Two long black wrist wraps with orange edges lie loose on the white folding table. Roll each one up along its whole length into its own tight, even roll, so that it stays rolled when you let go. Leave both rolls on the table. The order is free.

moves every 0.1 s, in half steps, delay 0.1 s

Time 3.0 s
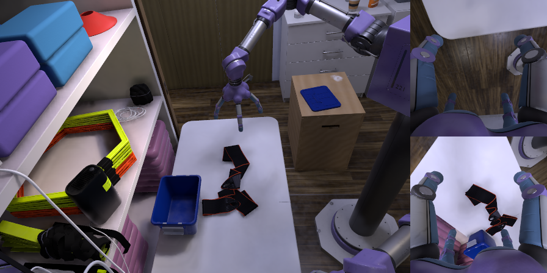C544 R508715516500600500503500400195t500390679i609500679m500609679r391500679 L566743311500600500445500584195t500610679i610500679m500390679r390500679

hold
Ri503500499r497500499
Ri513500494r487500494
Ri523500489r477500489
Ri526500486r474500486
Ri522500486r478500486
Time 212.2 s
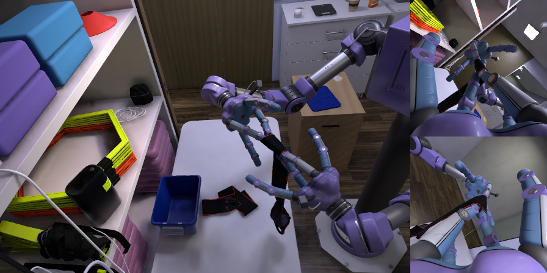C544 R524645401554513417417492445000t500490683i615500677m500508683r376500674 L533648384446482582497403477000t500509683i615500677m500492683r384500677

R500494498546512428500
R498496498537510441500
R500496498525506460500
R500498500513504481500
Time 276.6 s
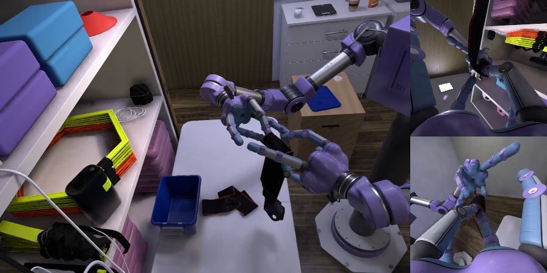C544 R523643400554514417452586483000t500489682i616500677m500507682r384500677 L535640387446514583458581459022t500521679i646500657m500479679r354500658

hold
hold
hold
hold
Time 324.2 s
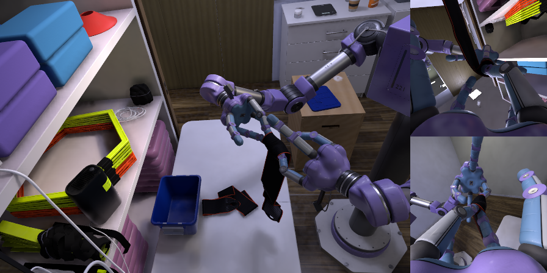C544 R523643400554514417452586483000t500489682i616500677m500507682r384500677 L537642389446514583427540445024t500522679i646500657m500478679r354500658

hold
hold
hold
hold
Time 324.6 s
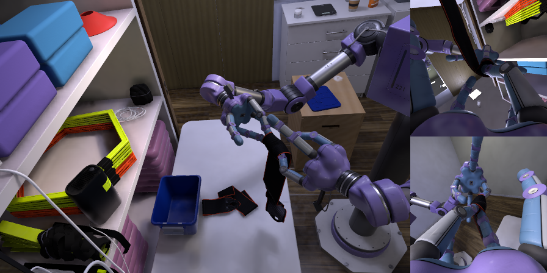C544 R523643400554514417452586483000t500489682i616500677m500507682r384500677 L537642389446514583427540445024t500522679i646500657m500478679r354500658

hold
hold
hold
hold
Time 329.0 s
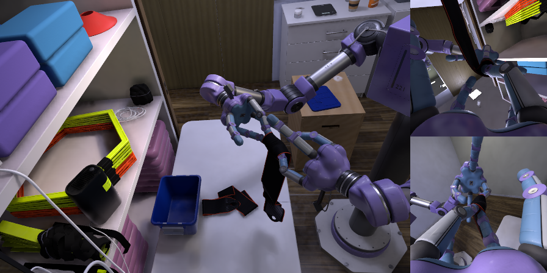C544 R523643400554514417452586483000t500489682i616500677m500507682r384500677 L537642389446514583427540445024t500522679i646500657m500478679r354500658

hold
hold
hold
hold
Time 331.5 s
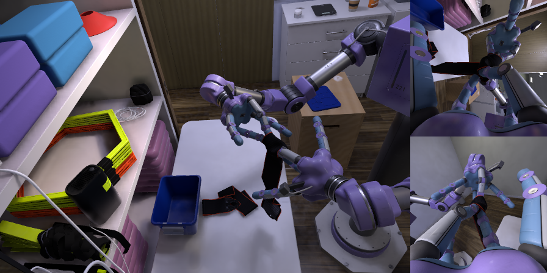C544 R523643400554514417452586483000t500489682i616500677m500507682r384500677 L535650385455530584445417500005t500514676i636500666m500489674r364500666

L497508512537478511500i494500504m500501500r506500504
L499506510529482508500i494500504r506500504
L498502506516492503500i495500503
Lt500499500i496500502r504500502
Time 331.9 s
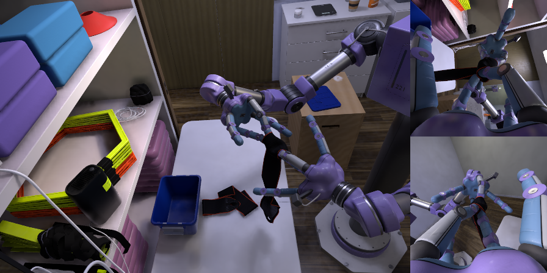C544 R523643400554514417452586483000t500489682i616500677m500507682r384500677 L534650388442509581453415476004t500513675i629500671m500490674r371500671

L500500500502500500500
L500500500i497500502r502500501
Li496500502m500501500r504500502
hold
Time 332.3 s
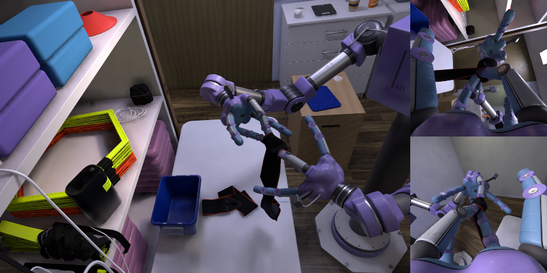C544 R523643400554514417452586483000t500489682i616500677m500507682r384500677 L534650388441507581453416473003t500513675i625500673m500490674r375500673

Li498500501
Lt500499500i498500501r503500501
Li497500501m500501500r503500501
Li498500501r503500501
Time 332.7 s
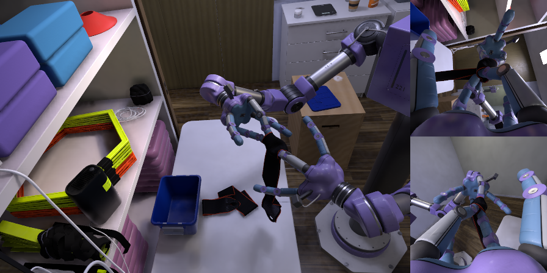C544 R523643400554514417452586483000t500489682i616500677m500507682r384500677 L534650388441507581453416473002t500512675i621500675m500491674r380500675

Li498500501r504500502
Li498500501
Lt500500501i499500500m500499501r502500501
Lt500501501r499500499
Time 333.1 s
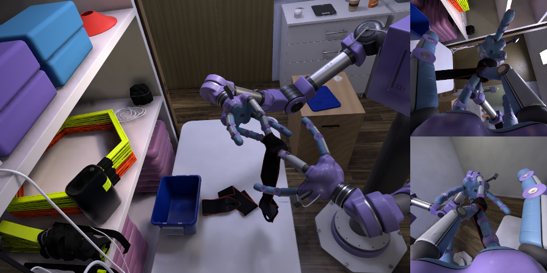C544 R523643400554514417452586483000t500489682i616500677m500507682r384500677 L534650388441507581453416473002t500512676i618500677m500491674r384500677

Li503500498m500498502r496500498
Lt500501501i506500497m500498502r493500496
Lt500502501i509500495m500497502r490500495
Li511500494r489500494
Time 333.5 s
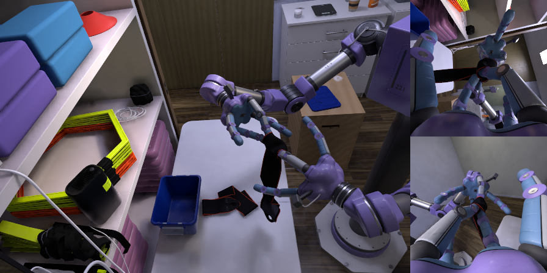C544 R523643400554514417452586483000t500489682i616500677m500507682r384500677 L534650388441507581453416473005t500513677i621500674m500489676r379500675

Lt500501501i511500493m500498501r489500493
Lt500501501i510500494m500498501r490500494
Li508500494m500498501r491500494
Li507500495r493500495
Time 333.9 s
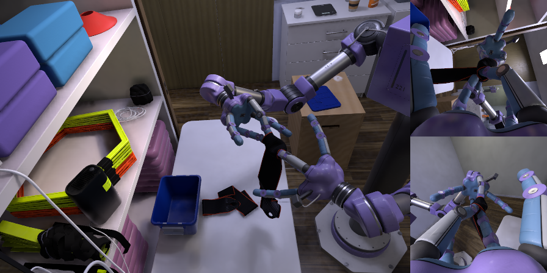C544 R523643400554514417452586483000t500489682i616500677m500507682r384500677 L534650388441507581453416473009t500515678i634500667m500487677r366500667

Li505500496r495500496
Li505500497m500499501r496500497
Li504500497r496500497
hold
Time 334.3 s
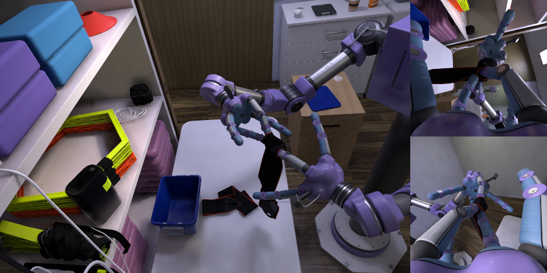C544 R523643400554514417452586483000t500489682i616500677m500507682r384500677 L534650388441507581453416473010t500515678i640500662m500486678r360500662

hold
Li501500499r499500499
hold
Li501500499r499500499
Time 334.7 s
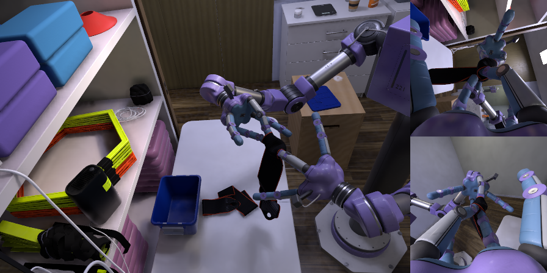C544 R523643400554514417452586483000t500489682i616500677m500507682r384500677 L534650388441507581453416473010t500515678i643500660m500485678r357500660

hold
hold
hold
hold
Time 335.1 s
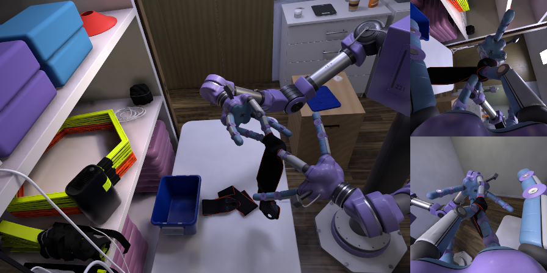C544 R523643400554514417452586483000t500489682i616500677m500507682r384500677 L534650388441507581453416473010t500515678i643500660m500485678r357500660

hold
hold
hold
hold
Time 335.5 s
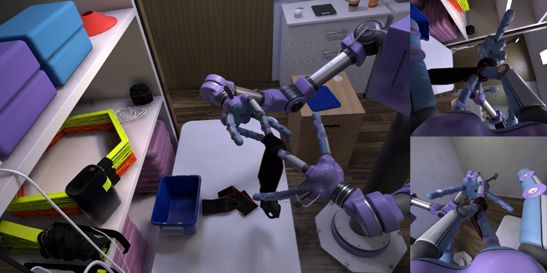C544 R523643400554514417452586483000t500489682i616500677m500507682r384500677 L534650388441507581453416473010t500515678i644500660m500485678r357500660

hold
hold
hold
hold
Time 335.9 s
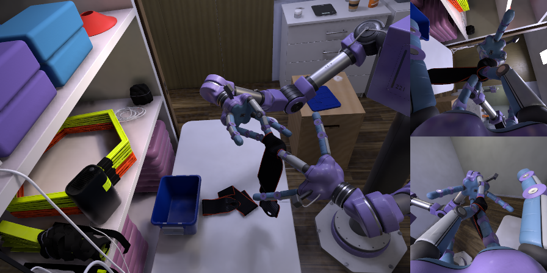C544 R523643400554514417452586483000t500489682i616500677m500507682r384500677 L534650388441507581453416473010t500515678i644500660m500485678r357500660

hold
hold
hold
hold
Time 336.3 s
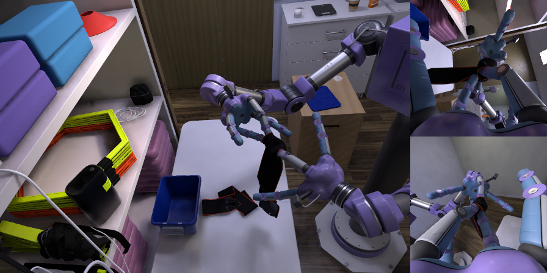C544 R523643400554514417452586483000t500489682i616500677m500507682r384500677 L534650388441507581453416473010t500515678i644500660m500485678r357500660

hold
hold
hold
hold
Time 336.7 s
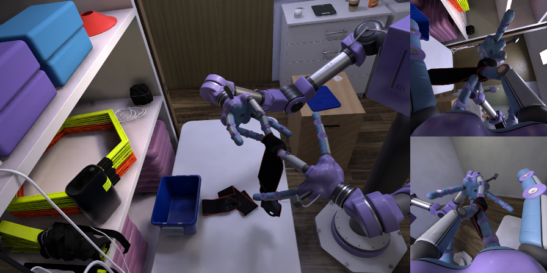C544 R523643400554514417452586483000t500489682i616500677m500507682r384500677 L534650388441507581453416473010t500515678i644500660m500485678r357500660

hold
hold
hold
hold
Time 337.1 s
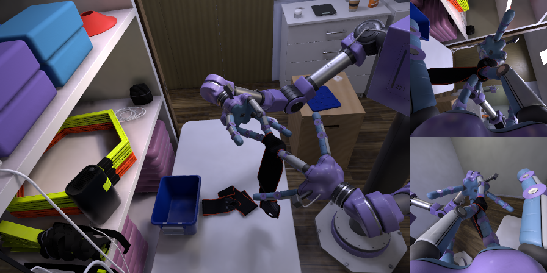C544 R523643400554514417452586483000t500489682i616500677m500507682r384500677 L534650388441507581453416473010t500515678i644500660m500485678r357500660

hold
hold
hold
hold
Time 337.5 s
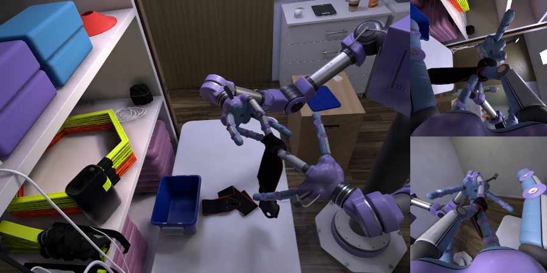C544 R523643400554514417452586483000t500489682i616500677m500507682r384500677 L534650388441507581453416473010t500515678i644500660m500485678r357500660

hold
hold
hold
hold
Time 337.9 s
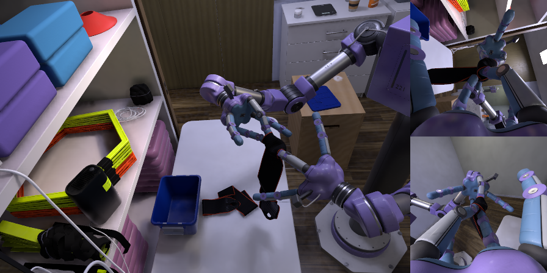C544 R523643400554514417452586483000t500489682i616500677m500507682r384500677 L534650388441507581453416473010t500515678i644500660m500485678r357500660

hold
hold
hold
hold
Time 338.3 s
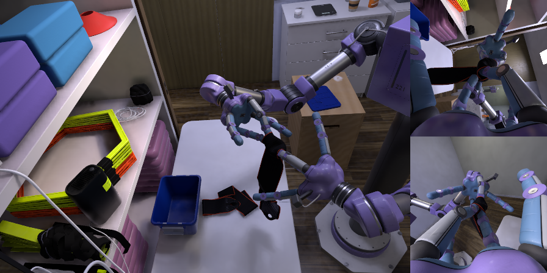C544 R523643400554514417452586483000t500489682i616500677m500507682r384500677 L534650388441507581453416473010t500515678i644500660m500485678r357500660

hold
hold
hold
hold
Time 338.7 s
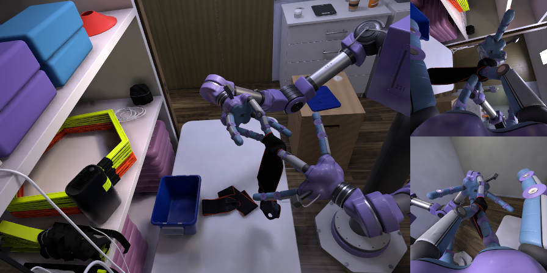C544 R523643400554514417452586483000t500489682i616500677m500507682r384500677 L534650388441507581453416473010t500515678i644500660m500485678r357500660

hold
hold
hold
hold
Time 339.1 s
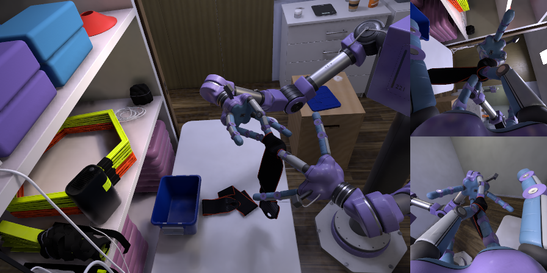C544 R523643400554514417452586483000t500489682i616500677m500507682r384500677 L534650388441507581453416473010t500515678i644500660m500485678r357500660

hold
hold
hold
hold
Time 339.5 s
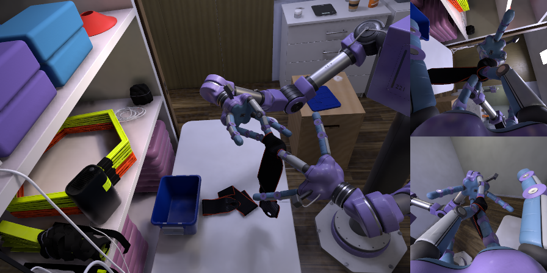C544 R523643400554514417452586483000t500489682i616500677m500507682r384500677 L534650388441507581453416473010t500515678i644500660m500485678r357500660

hold
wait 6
Lt500501500m500499500r499500499
Lt500503500i501500499m500497500
Lt500506501i502500498m500494501r498500498
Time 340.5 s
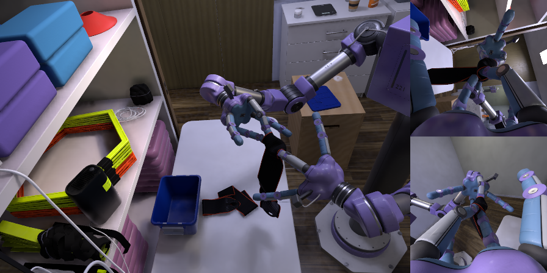C544 R523643400554514417452586483000t500489682i616500677m500507682r384500677 L534650388441507581453416473010t500515678i644500660m500485678r356500660

Lt500507501m500493501
hold
Lt500503500i501500499m500496500
hold
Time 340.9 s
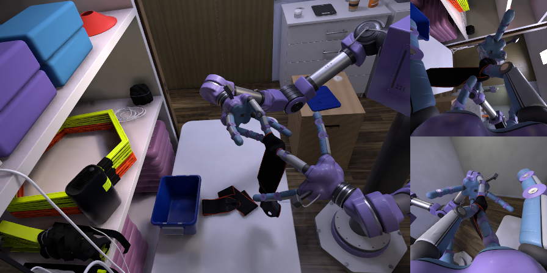C544 R523643400554514417452586483000t500489682i616500677m500507682r384500677 L534650388441507581453416473023t500522679i645500658m500479679r355500658

hold
hold
hold
hold
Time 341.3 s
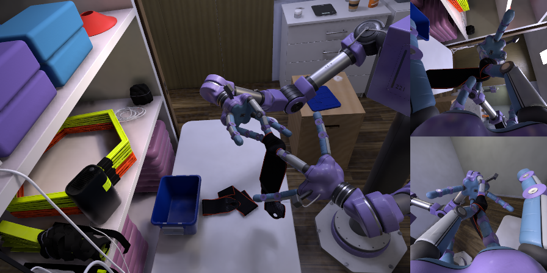C544 R523643400554514417452586483000t500489682i616500677m500507682r384500677 L534650388441507581453416473026t500523679i646500657m500477679r355500658

hold
hold
hold
L506500494
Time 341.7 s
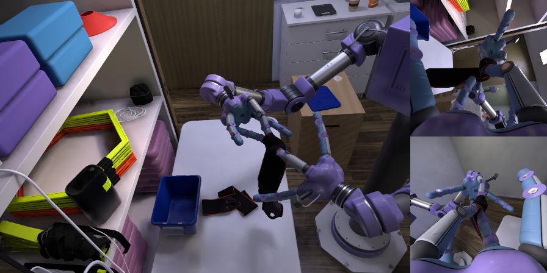C544 R523643400554514417452586483000t500489682i616500677m500507682r384500677 L534650388441507581453416473026t500523679i646500657m500477679r355500658

L509500487
L514500479
L516500475
L520500470
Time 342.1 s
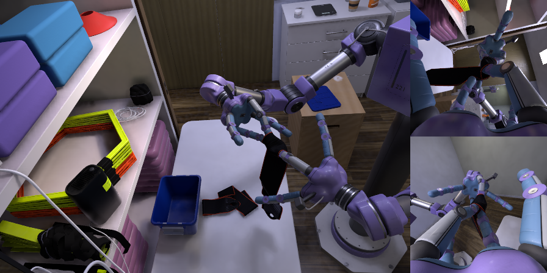C544 R523643400554514417452586483000t500489682i616500677m500507682r384500677 L535650385441507581453416473026t500523679i646500657m500477679r355500658

R500500500498500502500 L518500473502500498500
R500500502487496517500 L511500481507500489500
R502502502475494536500 L501502490512498479500
R502504502460492553500 L498502494520498468500
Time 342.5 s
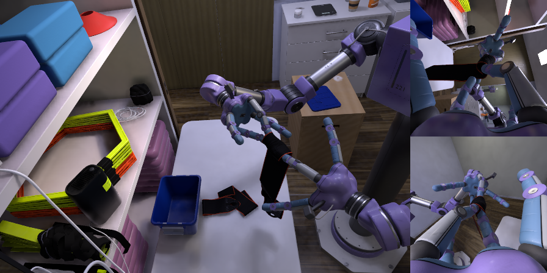C544 R524643400554513417448583480000t500489682i616500677m500507682r384500677 L539650380441507581450418471026t500523679i646500657m500477679r355500658

R502506502451490564500 L498502494525496462500
R502508502447490566500 L495502492527496460500
R502508502445492565500 L495502492527496460500
R500508502443494565500 L495500492525496460500m500501500
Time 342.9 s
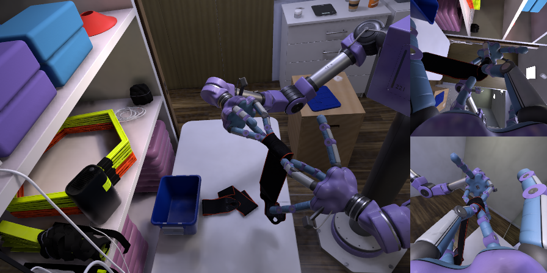C544 R524644401554510417424549457000t500489682i616500677m500507682r384500677 L538651379441509581435436459026t500523679i646500657m500477679r355500658

R500508502443498565500 L496500494525496460500t500497499i498500502m500505498r502500502
R500508500443498563500 L496502494525498458500t500499500i500500501m500501500r499500500
R500508498445500563500 L498502494525498458500t500497499i499500501m500504498r501500501
R498508496445502565500 L497502492525496460500t500500501i501500500m500498501r499500499
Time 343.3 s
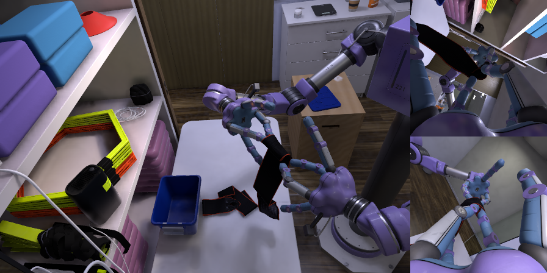C544 R524645401554500416417481447000t500489682i616500677m500507682r384500677 L537651377443511581420472447022t500521678i646500658m500480678r355500658

R498506498443504567500 L495502492525496460500t500498499i499500500m500503499r501500501
R498508498445506567500 L495502492525496460500t500495498i498500502m500507497r502500501
R496506496445508569500 L496502494527496460500t500500501i502500498m500499501r497500497
R498502498453508562500 L498502494523496462500t500498499i500500501m500501499r498500498
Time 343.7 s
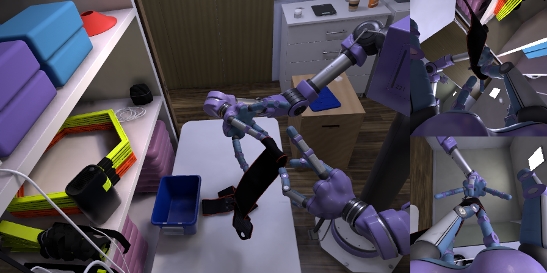C544 R524647400554492416439427468000t500489682i616500677m501507682r385500677 L536652375444513582418507443018t500519678i644500659m500482677r357500660

R498502498464506551500 L498500494518498471500t500502502i501500499m500496503
R498502498479504534500 L498500498511498481500t500501501i502500498r498500498
R498500500491502515500 Lr499500499
L500500500
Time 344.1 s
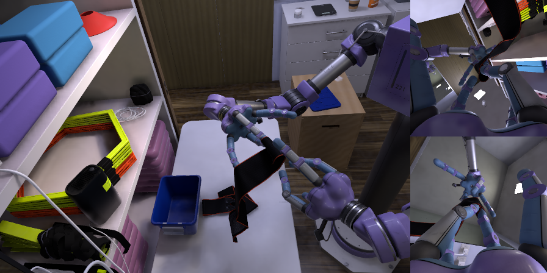C544 R523647400554489416471405493000t500489682i616500677m501507682r385500677 L536652375446514583424533444020t500520679i645500659m500480679r355500658

R500500500
hold
hold
hold
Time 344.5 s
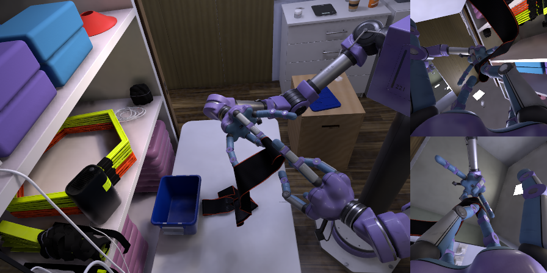C544 R523647400554489416472404494000t500489682i616500677m501507682r385500677 L536652375445514583424533444021t500520679i646500658m500480679r354500658

hold
hold
R500500500498500500500
hold
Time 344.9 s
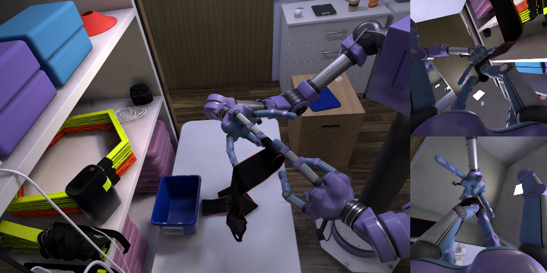C544 R523647400554489416472404494000t500489682i616500677m501507682r385500677 L536652375445514583424533444021t500520679i646500658m500480679r354500658

hold
hold
hold
hold
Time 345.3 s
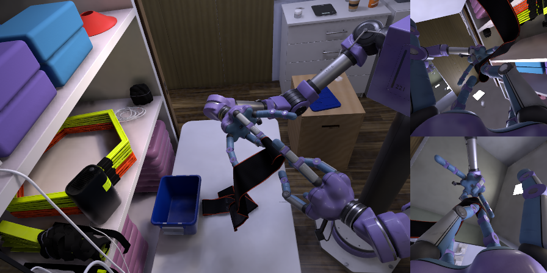C544 R523647400554489416472404495000t500489682i616500677m501507682r385500677 L536652375445514583424533444021t500520679i646500658m500480679r354500658

hold
hold
hold
hold
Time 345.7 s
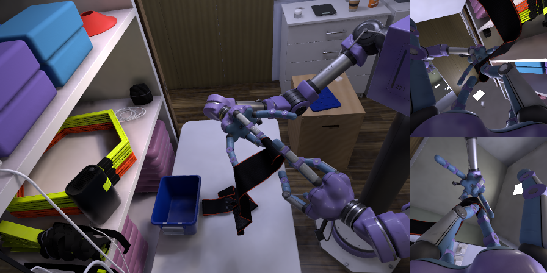C544 R523647400554489416472404495000t500489682i616500677m501507682r385500677 L536652375445514583424533444021t500520679i646500658m500480679r354500658

hold
hold
hold
hold
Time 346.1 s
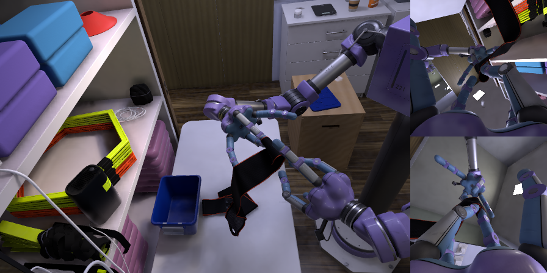C544 R523647400554489416472404495000t500489682i616500677m501507682r385500677 L536652375445514583424533444021t500520679i646500658m500480679r354500658

hold
hold
hold
hold
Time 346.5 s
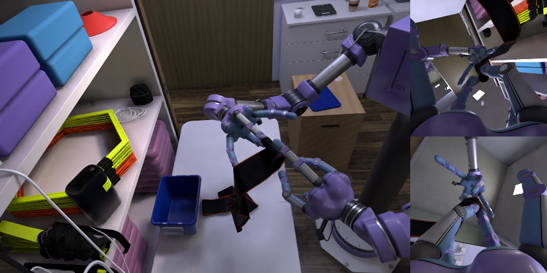C544 R523647400554489416472404495000t500489682i616500677m501507682r385500677 L536652375445514583424533444021t500520679i646500658m500480679r354500658

hold
hold
hold
hold
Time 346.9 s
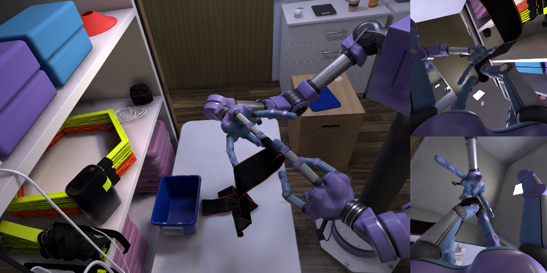C544 R523647400554489416472404495000t500489682i616500677m501507682r385500677 L536652375445514583424533444021t500520679i646500658m500480679r354500658

hold
hold
hold
hold
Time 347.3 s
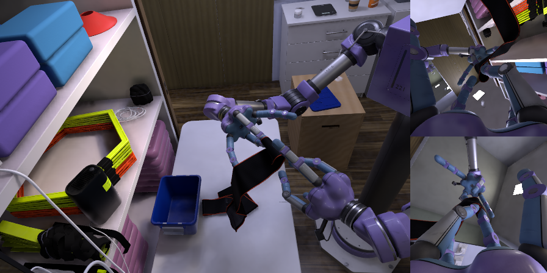C544 R523647400554489416472404495000t500489682i616500677m501507682r385500677 L536652375445514583424533444021t500520679i646500658m500480679r354500658

hold
hold
hold
hold
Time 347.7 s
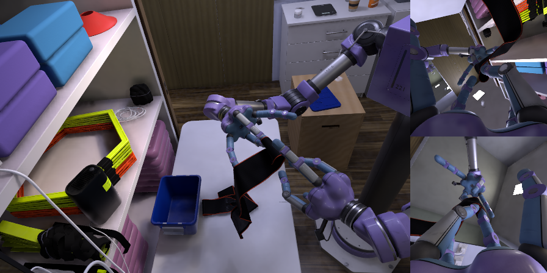C544 R523647400554489416472404495000t500489682i616500677m501507682r385500677 L536652375445514583424533444021t500520679i646500658m500480679r354500658

hold
hold
hold
hold
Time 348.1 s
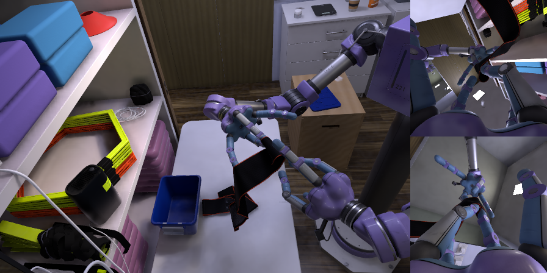C544 R523647400554489416472404495000t500489682i616500677m501507682r385500677 L536652375445514583424533444021t500520679i646500658m500480679r354500658

hold
hold
hold
hold
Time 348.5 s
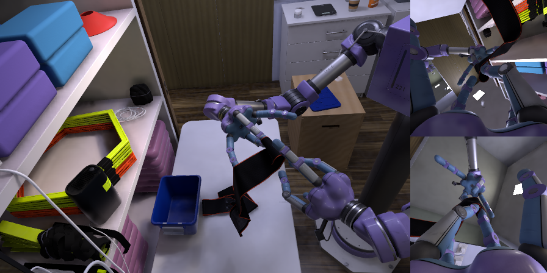C544 R523647400554489416472404495000t500489682i616500677m501507682r385500677 L536652375445514583424533444021t500520679i646500658m500480679r354500658

hold
hold
hold
hold
